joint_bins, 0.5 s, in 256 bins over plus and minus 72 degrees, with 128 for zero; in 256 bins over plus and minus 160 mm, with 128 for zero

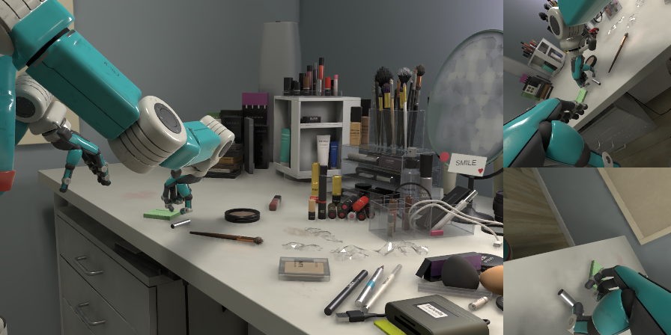R joints 44 20 -40 66 72 -75 -71, 370 -64 766, -1 0 -100, 0 100 0, 12, tips 11 16 72, 11 46 73, 4 29 48, -6 26 44, -15 26 39. L joints 15 5 -71 132 -27 -116 57, 206 -31 839, 0 0 -100, -100 0 0, 63, tips 10 8 81, 14 -69 82, 3 -70 83, -8 -70 80, -19 -69 68. Torso joints 332. Camera -259 -785 1008, 75 64 -16, 65 -76 0

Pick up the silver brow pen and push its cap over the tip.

130 131 129 139 129 122 137 48 128 128 128 128 128 128 128 128 128 128 128 128 128 128 128 128 128 128 128 128 128 128 255 128 128 128 128 128 128 128 128 128 128 128 128 128 128 128 128
